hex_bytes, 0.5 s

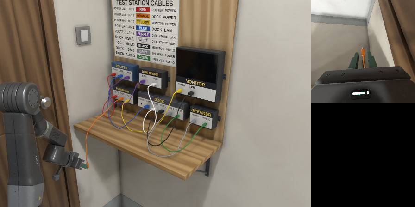R -365 786 1124, 31 69 65, -90 0 43, 26. Base. Camera 1426, 0 37 93, 100 0 0

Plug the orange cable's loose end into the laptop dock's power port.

80280C82D81080481DC42800800800
